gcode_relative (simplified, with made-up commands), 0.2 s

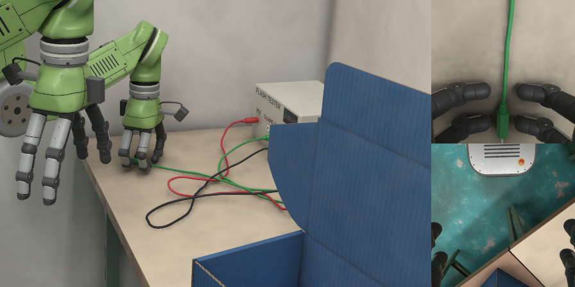R 318 3 187, 0 0 -100, 0 100 0, 126, tips 18 -74 147, 18 74 147, -18 74 147, -18 -74 147. L 216 469 0, 0 0 -100, 6 -100 0, 23, tips 18 20 130, 18 -20 131, -18 -20 131, -18 19 130. Base. Camera 777 -768 571, -29 89 -36, 94 33 5

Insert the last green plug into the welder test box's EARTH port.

T2 G91 G1 X0.1 Y0.0 Z-2.2 A0.0 B0.0 C0.0 S22.9
